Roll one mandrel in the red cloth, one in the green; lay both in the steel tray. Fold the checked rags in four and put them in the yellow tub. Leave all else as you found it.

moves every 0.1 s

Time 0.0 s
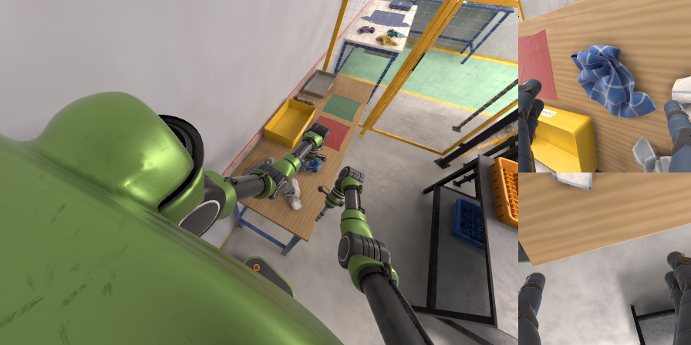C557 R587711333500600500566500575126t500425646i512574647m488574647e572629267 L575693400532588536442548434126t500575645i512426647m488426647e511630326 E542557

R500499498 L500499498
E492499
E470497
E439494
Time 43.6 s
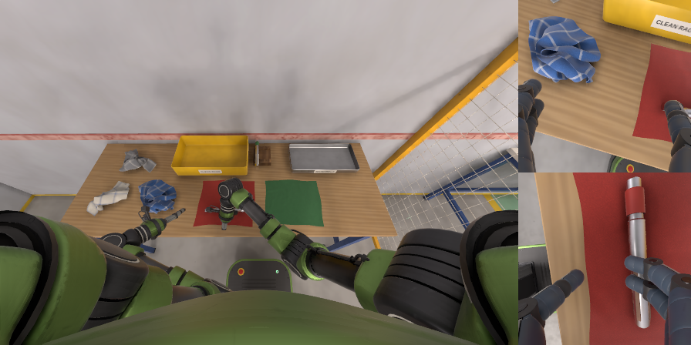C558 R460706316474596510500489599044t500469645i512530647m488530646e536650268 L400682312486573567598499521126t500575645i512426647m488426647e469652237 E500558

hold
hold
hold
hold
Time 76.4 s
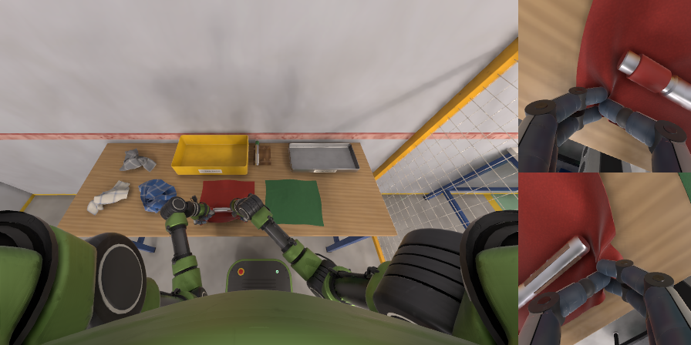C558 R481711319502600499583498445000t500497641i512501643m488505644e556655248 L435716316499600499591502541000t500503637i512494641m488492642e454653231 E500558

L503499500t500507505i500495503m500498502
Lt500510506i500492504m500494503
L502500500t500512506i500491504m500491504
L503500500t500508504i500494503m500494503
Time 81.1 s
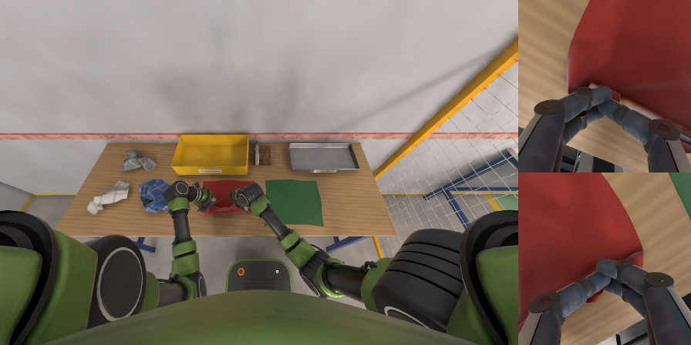C558 R481707331502600499583498445000t500497641i512501643m488505644e550654255 L438707330499600499591502541000t500502640i512499643m488494644e449655241 E500558

L501500503
hold
hold
hold
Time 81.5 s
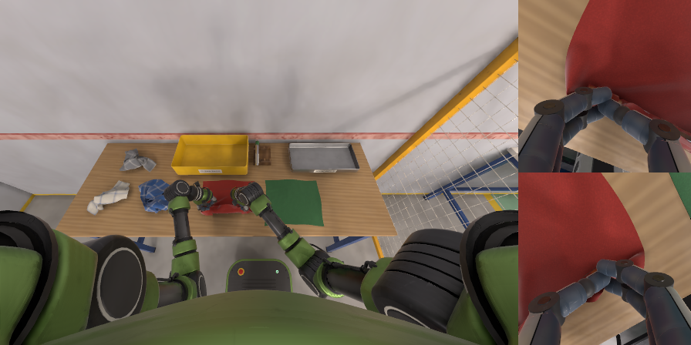C558 R481707331502600499583498445000t500497641i512501643m488505644e550654255 L438707331499600499591502541000t500502640i512499643m488494644e449655242 E500558

hold
hold
hold
R501500499
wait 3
R501500500 L500499501
R501500502 L500499502
R501500504 L500499504
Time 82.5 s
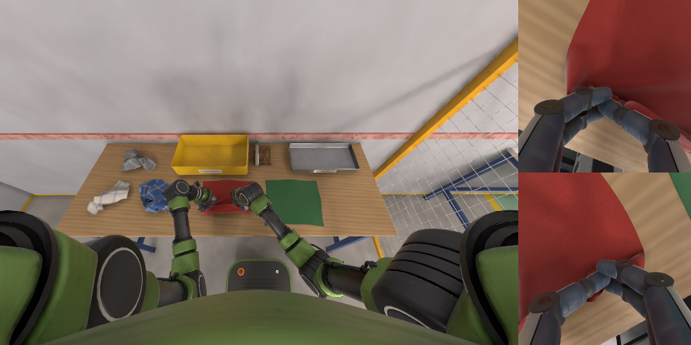C558 R481708331502600499583498445000t500497641i512501643m488505644e550654255 L438707331499600499591501541000t500502640i512499643m488494644e448655242 E500558

R501500506 L500500505
R501501507 L500501507
R501501508 L500502507
R501502508 L500502507
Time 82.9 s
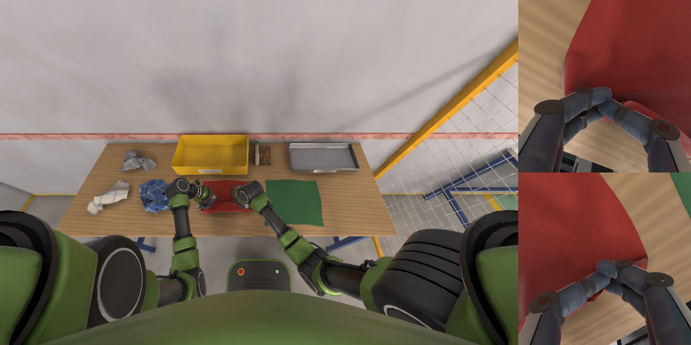C558 R481708334502600499583498445000t500497641i512501643m488505644e549654257 L438708334499600499591502541000t500502640i512499643m488494644e448655244 E500558

R501502507 L500502507
R501503506 L500502507
R501503506 L500503507
R502504506 L500504506
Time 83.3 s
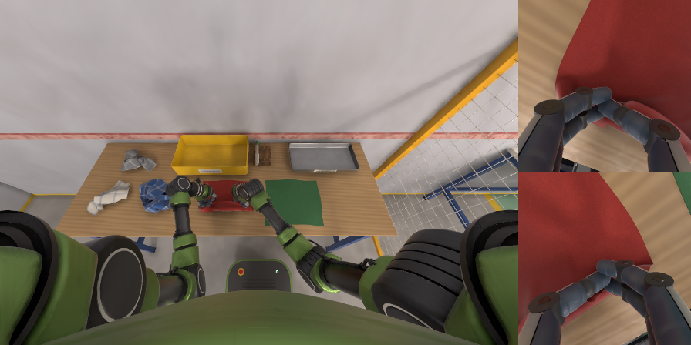C558 R482709336502600499583498445000t500497641i512501643m488505644e548654259 L437709336499600499591502541000t500502640i512499643m488494644e447655247 E500558

R502504506 L500504506
R501505506 L500505506
R501506506 L500506505
R501507504 L500507504
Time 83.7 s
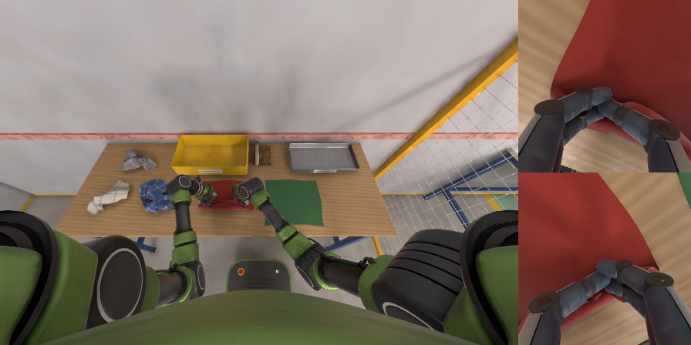C558 R482711339502600499583498445000t500497641i512501643m488505644e547653260 L437711339499600499591502541000t500502640i512499643m488494644e446655249 E500558

R501507503 L500507503
R501507502 L501506502
R501507501 L501506501
L500502501
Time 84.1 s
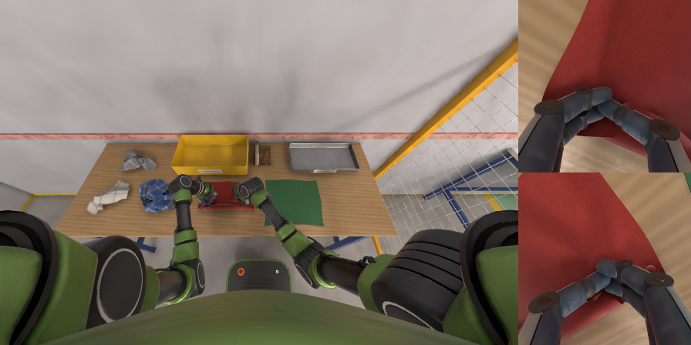C558 R482713340502600499583498445000t500497641i512501643m488505644e546653261 L437713340499600499591502541000t500502640i512499643m488495644e446655250 E500558

hold
R501501498 L500500499
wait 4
Rt500515491i500490494m500485493 Lt500486492i500510494m500515493
Rt500502498i500502499m500497498 Lt500499499i500499499m500503498
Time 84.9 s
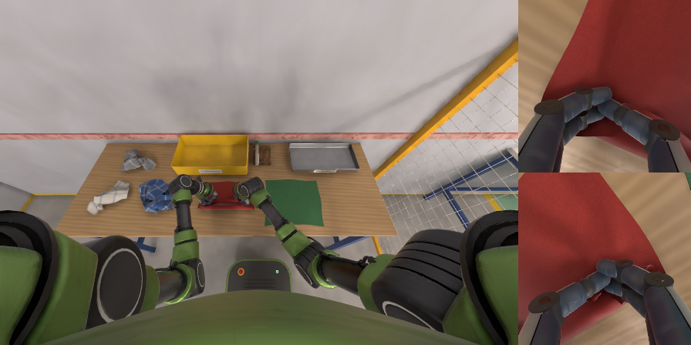C558 R482713341502600499583498445000t500497641i512501643m488505644e546653261 L437713340499600499591502541000t500502640i512499643m488495644e446655251 E500558

Rt500487504i500514503m500510502 Lt500514504i500486503m500490502
Rt500483505i500517504m500514503 Lt500518505i500483503m500487502
Rt500481505m500516503 Lt500520506i500486503m500484503
Rt500491502m500514502 Lt500510503m500487502
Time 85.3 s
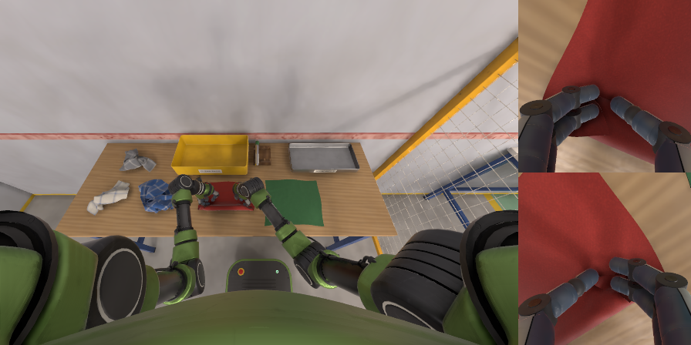C558 R482713340502600499583498445016t500482645i512516646m488516646e547653261 L437713340499600499591502541017t500518645i512484646m488485646e446655250 E500558

Rm500507501 Lt500503501i500497501m500490502
Ri500502500m500501500 Lt500499500
R501498499500498500500m500498500 L501498499
R500495499500496501500i500502500 L500496499
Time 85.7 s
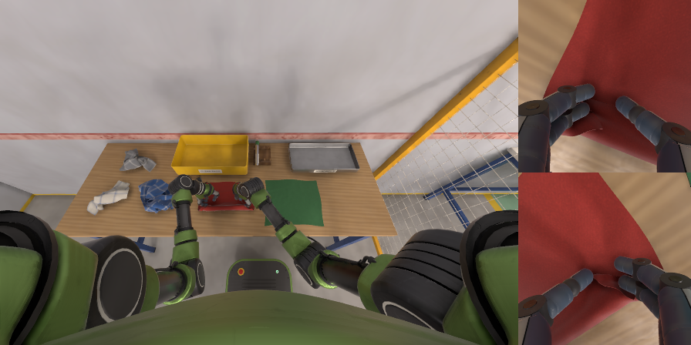C558 R482713340502600499584498445024t500479645i512519647m488522647e547653261 L437713340499600499591501541025t500521646i512481647m488476647e446655250 E500558

R499491499500492501500 L499494500m500499500
R499487500501488501500t500499500 L499492500t500501500i500499500m500500499
R498485499501484501500i500502500m500501500 L498491500m500501500
R498484499500481501500i500501500 L497489500m500503500
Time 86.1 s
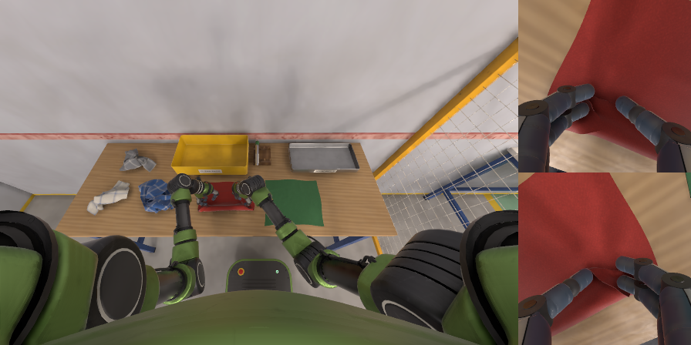C558 R481710340501600500590499456025t500478645i512520647m488520647e547653262 L436711340499600499591501541026t500521646i512481647m488476647e446655251 E500558

R497486499500480501500t500498500i500502500m500502500 L497489500i500499500m500503500
R496489500501480502500t500499500i500501500m500501500 L497489500t500501500i500499500
R496492499502480502500t500498500i500502500m500502500 L496490500i500499500
R496494498503480502500t500499500i500501500m500501500 L495491500
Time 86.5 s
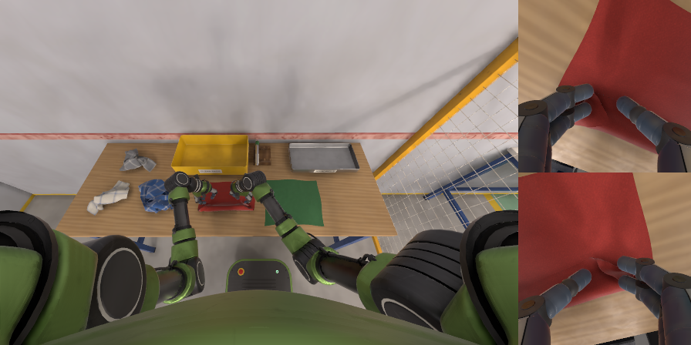C558 R480706340500600501597501476028t500477646i512522647m488522647e546652264 L435708341499600499591501541026t500522646i512480647m488479647e446655251 E500558

R495495497503480502500t500498500i500502500m500502500 L495492500501501500500
R494495497503480502500t500499500i500501500m500501500 L495493500502502499500
R493496497503480502500t500498500i500503500m500503500 L495494500503503499500
R493496496504480502500t500499500i500501500m500501500 L494494500504504499500
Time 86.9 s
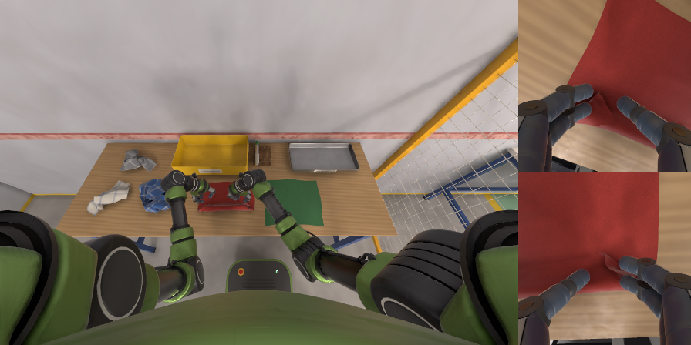C558 R478704340496600505600503503032t500475646i512524647m488524647e545652265 L433705341500600501592500539026t500522646i512479647m488479647e445655252 E500558

R492497496504480502500t500497500i500503500m500503500 L494494500504504498500
R492497495503480502500t500499500i500500499m500501500 L493495500504504498500
R492497495503480502500t500497500i500503500m500503500 L493495500504504498500
R492497495503480502500t500499500i500501500m500501500 L493495500504504499500
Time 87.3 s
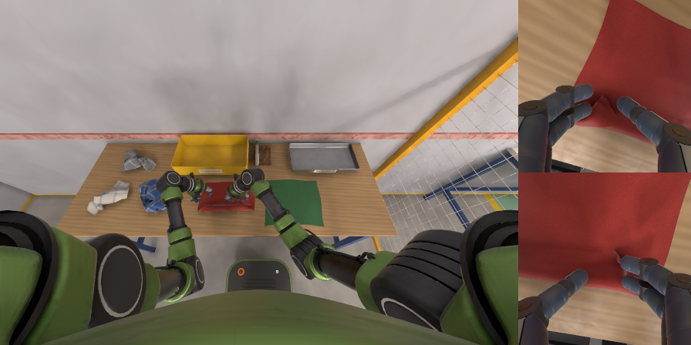C558 R475703338493599508596505527036t500473646i512526647m488526647e544651267 L431703342502600506594496534026t500522646i512479647m488479647e445655252 E500558

R491497495504480502500t500497500i500503500m500502500 L492495500503503499500
R491497495504480502500t500499500i500501500m500501500 L492494500503503498500
R491498494503480502500t500498500i500503500m500503500 L492495500503504498500
R492498495503479503500t500500499i500501500m500501500 L492495500504504498500
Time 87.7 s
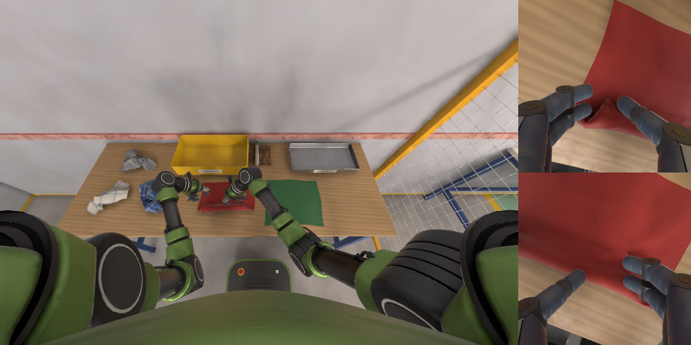C558 R471703337488599510587505550040t500471646i512528647m488528647e542651269 L428702342504599510595493530026t500522646i512479647m488479647e444655253 E500558

R492498496503479503500t500498500i500503500m500502500 L491495501504504498500
R492499496503480502500t500499500i500501500m500501500 L490495500504504498500
R492499495504480501500t500497500i500502500m500502500 L490496500504504499500
R493500495505480500500t500499500i500501500m500501500 L490496500504504499500
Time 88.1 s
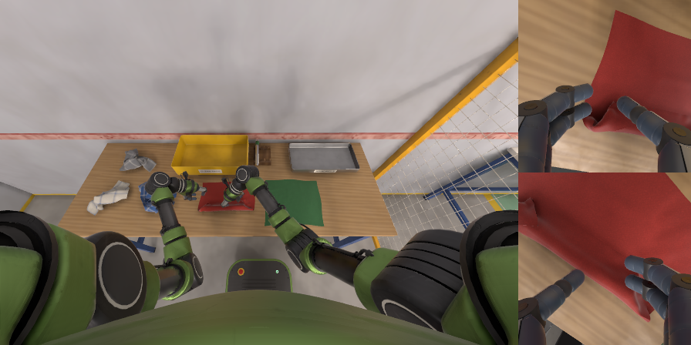C558 R468702336483598510572505570043t500469645i512530647m488530647e540650271 L424700342507599514596489525026t500522646i512479647m488479647e443654253 E500558

R493500496505480500500t500498500i500502500m500502500 L490496500503504499500
R492500496505480500500t500499500i500501500m500501500 L489496500503504498500
R492500496505480500500t500498500i500502500m500502500 L489497501503504498500
R492501496505480500500t500499500i500501500m500501500 L489497501504504498500
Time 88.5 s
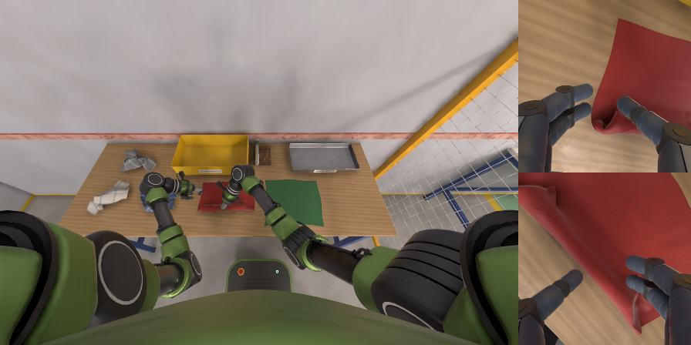C558 R465703335481597512555501583046t500468645i512531647m488531647e537648274 L421699343510598517597487521026t500522646i512479647m488479647e442654255 E500558

R493501496505481500500t500499500i500502500m500502500 L488497501504503498500
R493502495505481500500i500501500m500501500 L488497500504503498500
R493502495505480499500t500499500i500501500m500502500 L487498500504504499500
R492502495505480499500m500501500 L487498500504504499500
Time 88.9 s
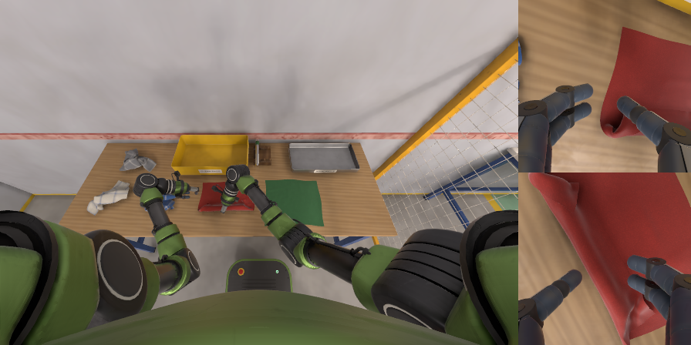C558 R462703333478597513531494595049t500467645i512532647m488533647e534647275 L416699343513597522597483515026t500522646i512479647m488479647e440654257 E500558

R493502496505481499500t500498500i500501500m500501500 L488498500503504499500
R493502496505483500500t500499500 L488498501503503498500
R494502497504485500500i500501500 L490499500502503499500
R496502497503488500500 L492499500502502499500
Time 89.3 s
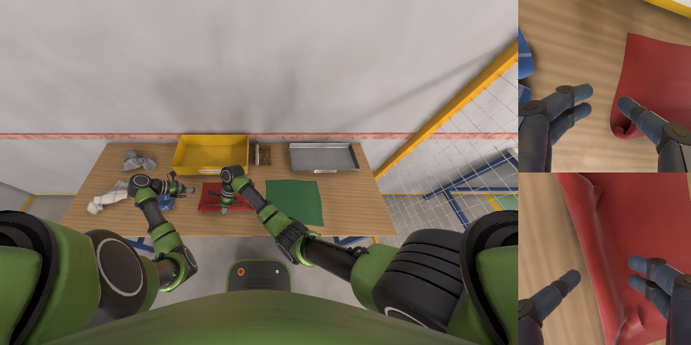C558 R459704332475596514510488599051t500465645i512533647m488533647e532646277 L412698344516595525598481510026t500522646i512479647m488479647e438653259 E500558

R498501498502492500500
L498499499
L500499499
hold
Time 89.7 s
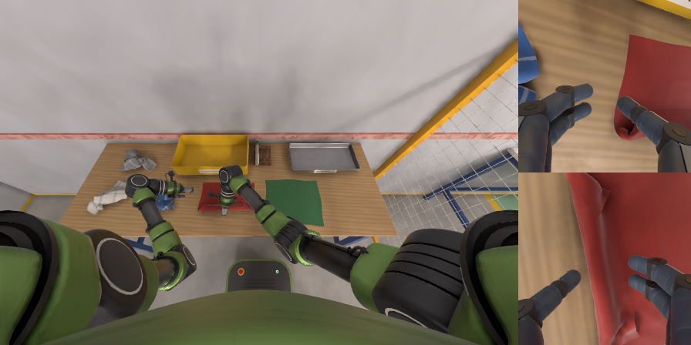C558 R459705332474596514503487599051t500465645i512533647m488533647e531645277 L410698344517595526598480509026t500522646i512479647m488479647e437653260 E500558

hold
hold
hold
L501498499
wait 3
R501501498
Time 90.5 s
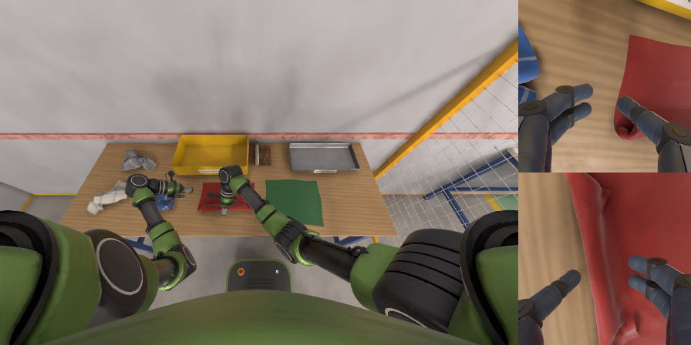C558 R459705332474596514503487599051t500465645i512533647m488533647e531645277 L410698344517595526598480509026t500522646i512479647m488479647e437653260 E500558

R501504498
R501508498499500500500
R501510498
R501512498499499499500
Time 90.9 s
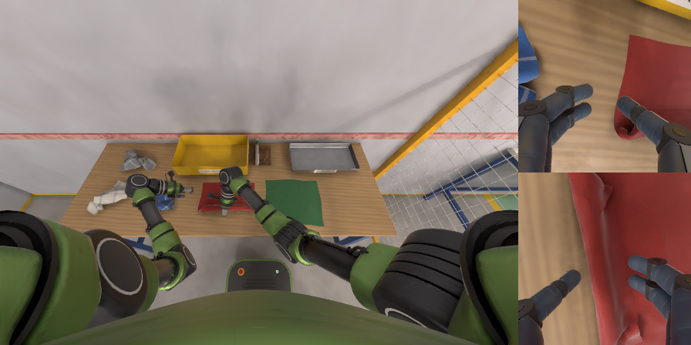C558 R459707332474596513503488599051t500465645i512533647m488533647e531645277 L410698344517595526598480509026t500522646i512479647m488479647e437653260 E500558

R500513498499499499500
R500513498498499499500
R500512498
R501510498
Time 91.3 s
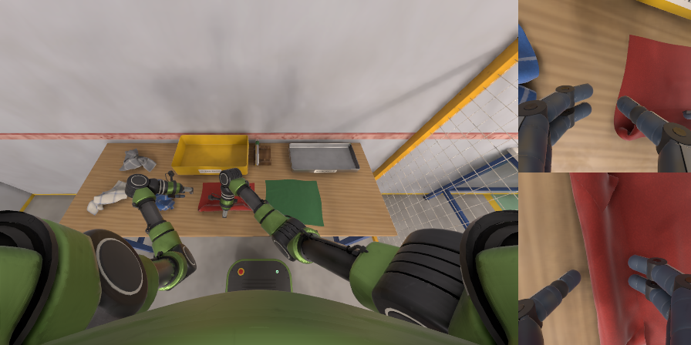C558 R458712331476596511502490599051t500465645i512533647m488533647e529644279 L410698344517595526598480509026t500522646i512479647m488479647e437653260 E500558

R501507498
R501504498
R501501498500500500500
Rt500504500i500496500m500495500
Ri500495500
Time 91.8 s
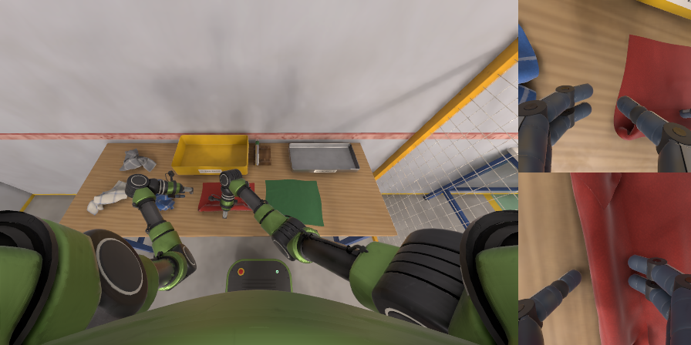C558 R458714331476596510502490599049t500466645i512533647m488533647e529644279 L410698344517595526598480509026t500522646i512479647m488479647e437653260 E500558

Rt500504501i500495500m500495500
Rt500504501i500495500m500494500
Rt500505500i500495500m500494500
Rt500506500i500495500m500494500
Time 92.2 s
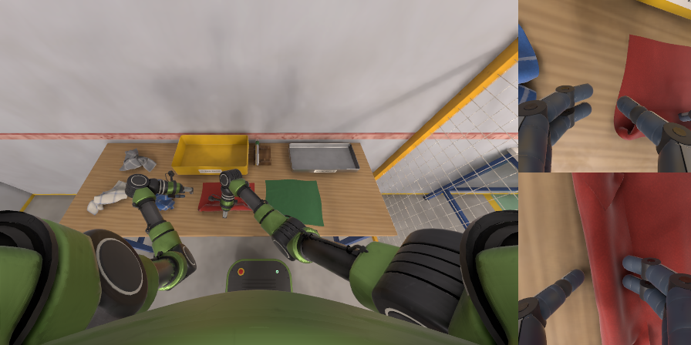C558 R458714331476597510502490600039t500470646i512527647m488526647e529644279 L410698344517595526598480509026t500522646i512479647m488479647e437653260 E500558

Rt500506500i500495500m500494500
Rt500505500i500495500m500494500
Rt500505500i500495500m500494500
Rt500506500i500495500m500494500
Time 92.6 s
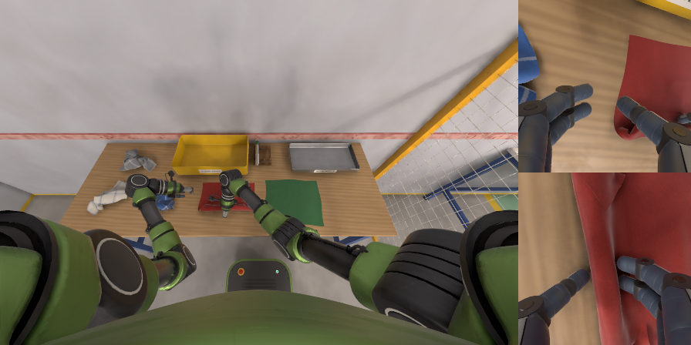C558 R458714331476596510502490599027t500476646i512521647m488520647e529644279 L410698344517595526598480509026t500522646i512479647m488479647e437653260 E500558

Rt500505500i500495500m500494500
R501500499t500505500i500495500m500493499
Rt500506500i500494500m500492499
Rt500502499i500493499m500496498
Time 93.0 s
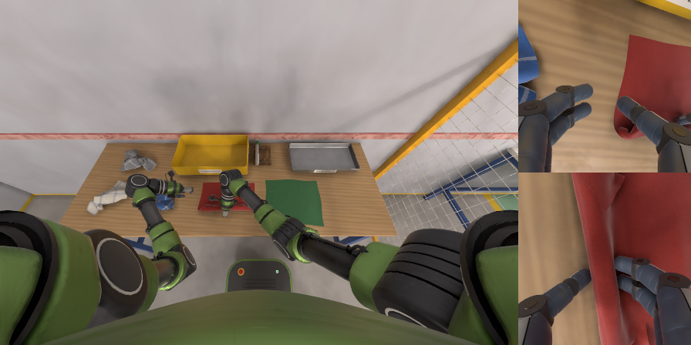C558 R458714331476596510502490599024t500478647i512518648m488519648e529644279 L410698344517595526598480509026t500522646i512479647m488479647e437653260 E500558

Ri500492499
Rt500509497i500493497m500491497
Rt500521492i500484493m500482493
Rt500532485i500476489m500474489
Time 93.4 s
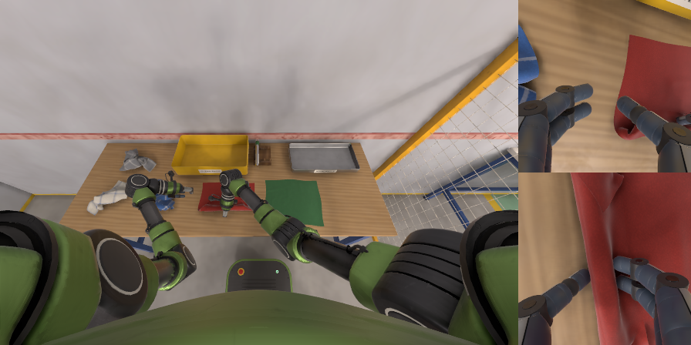C558 R458714331476596510502490599023t500477646i512517647m488518647e529644279 L410698344517595526598480509026t500522646i512479647m488479647e437653260 E500558

Rt500535482i500474487m500471487
Ri500474488m500472487
hold
hold
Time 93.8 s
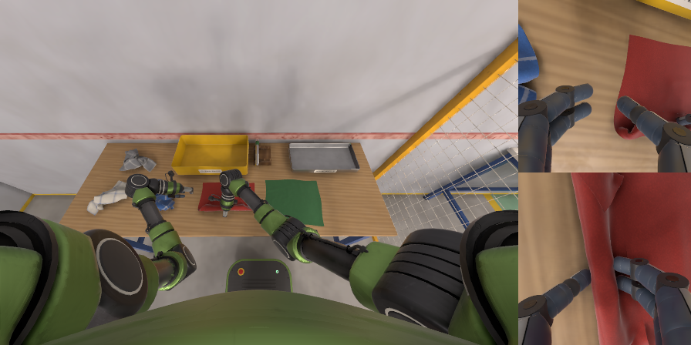C558 R458714331476596510502490599021t500479645i512516647m488518647e529644279 L410698344517595526598480509026t500522646i512479647m488479647e437653260 E500558

hold
hold
hold
Rt500531485i500475489m500472488
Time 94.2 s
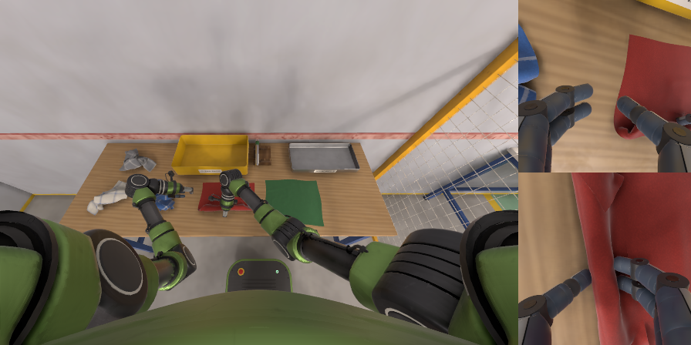C558 R458714331476596510502490599021t500480645i512517647m488518647e529644279 L410698344517595526598480509026t500522646i512479647m488479647e437653260 E500558

hold
R501499499t500532484i500474488m500471487
R501498499
R501495500
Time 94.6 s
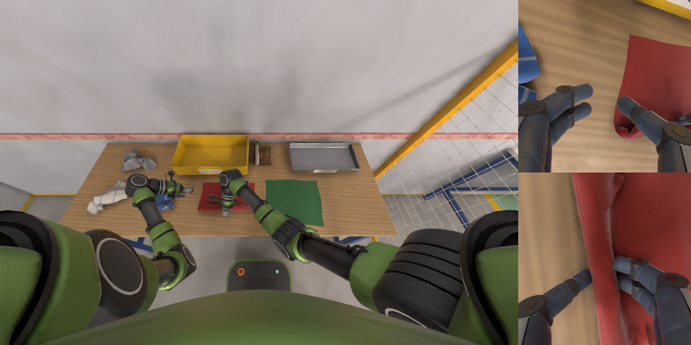C558 R458714331476596510502490599021t500480645i512517647m488518648e529644279 L410698344517595526598480509026t500522646i512479647m488479647e437653260 E500558

R501492500t500530486i500476489m500473488
R501489500t500527488i500478491m500476490
R500487500t500528487i500477490m500475489
R501488500t500531485i500475489m500472488
